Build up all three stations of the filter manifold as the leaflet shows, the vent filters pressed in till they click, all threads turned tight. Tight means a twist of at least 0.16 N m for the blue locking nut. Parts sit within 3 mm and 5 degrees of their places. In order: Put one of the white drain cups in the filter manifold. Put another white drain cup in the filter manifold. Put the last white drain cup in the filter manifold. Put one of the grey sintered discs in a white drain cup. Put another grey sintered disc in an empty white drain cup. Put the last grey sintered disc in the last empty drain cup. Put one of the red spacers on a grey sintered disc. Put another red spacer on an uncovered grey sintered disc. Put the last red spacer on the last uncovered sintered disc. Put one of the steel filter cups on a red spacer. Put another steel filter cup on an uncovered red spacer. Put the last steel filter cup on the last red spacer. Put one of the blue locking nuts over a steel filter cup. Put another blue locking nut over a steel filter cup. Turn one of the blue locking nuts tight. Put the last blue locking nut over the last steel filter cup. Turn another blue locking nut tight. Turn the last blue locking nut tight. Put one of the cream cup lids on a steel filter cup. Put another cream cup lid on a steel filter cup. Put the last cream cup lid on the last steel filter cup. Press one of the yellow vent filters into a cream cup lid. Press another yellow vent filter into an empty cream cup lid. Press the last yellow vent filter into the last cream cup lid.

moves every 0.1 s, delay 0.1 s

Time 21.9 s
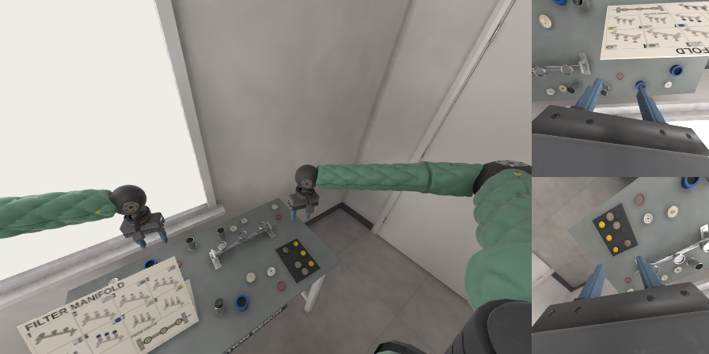C535 R536651379500600500404500473056e655571345 L403648353500600499404500473056e319549270

R471539484 L528527538501500500500e527510555
R471540481 L528526537
R471540480 L529526537
R473541481e468527518 L529526537
R476542484e469525516 L528526537
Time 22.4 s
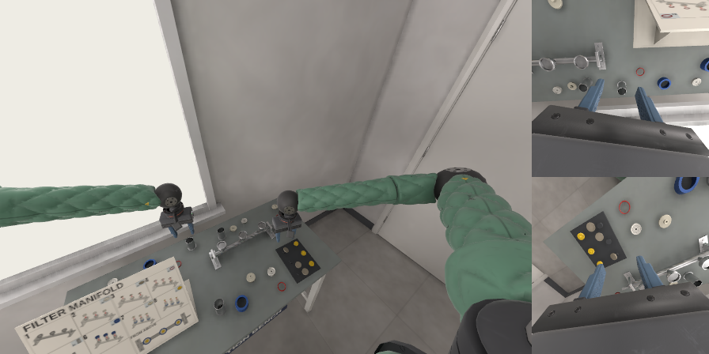C535 R520673369500600500404500473056e641584353 L419663374500600499404500473056e334556295

R478545486e470528513 L528527538
R481548488e472530510 L528528538
R485549490e473530507 L528527538
R488550492e476530504 L528527539
R491548494501500500500e478528502 L528527539
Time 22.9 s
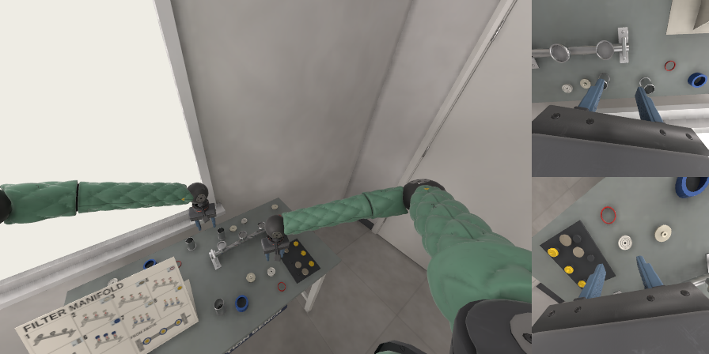C535 R511698364500600499404500473056e630596357 L433677393500600499404500473056e349565312

R494544495e481525501 L528527538
R497534496e486519500 L528526538
R499523497 L528527538
R499512499 L527527539
R499506499 L526527539
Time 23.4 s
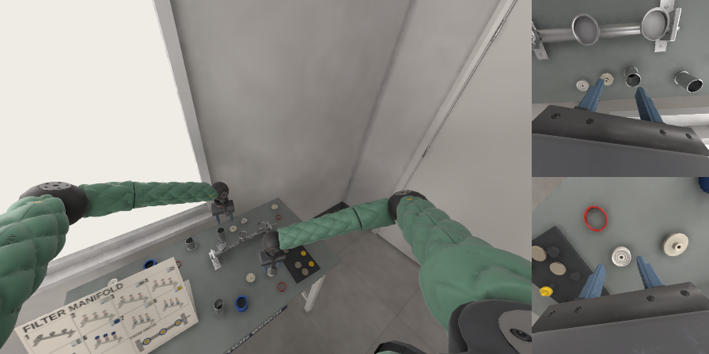C535 R509717362501600500404501473056e623607356 L449693415500600499404500473056e371578328

R499501499 L527527538
L526527537
L525528536
L522528532
L515524522
